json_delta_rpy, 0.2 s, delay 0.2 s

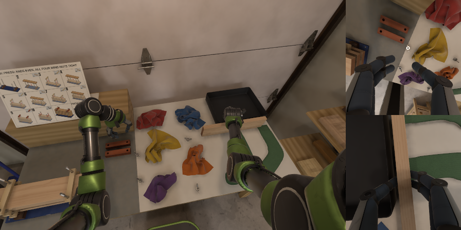R 641 -508 84, -1 -42 -91, -100 2 0, 17, tips 0 -16 144, 12 19 146, -12 19 146. L 589 154 260, 0 0 -100, 29 -96 0, 36, tips 0 27 145, 12 -26 147, -12 -26 146. Base. Camera 110 -15 977, 60 -11 -79, -18 -98 0

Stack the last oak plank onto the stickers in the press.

{"right": {"position": {"x": 0.0, "y": 2.3, "z": 48.6}, "rotation": {"roll": 0.1, "pitch": -0.2, "yaw": 0.3}, "grip": 0.02}, "left": {"position": {"x": -8.3, "y": -18.5, "z": 1.6}, "rotation": {"roll": -6.9, "pitch": -0.5, "yaw": -2.8}, "grip": 0.78, "thumb": {"thumb_x": 0.0, "thumb_y": 16.7, "thumb_z": 0.2}, "index": {"index_x": 0.0, "index_y": -17.1, "index_z": 0.2}, "middle": {"middle_x": 0.0, "middle_y": -16.4, "middle_z": 0.2}}}
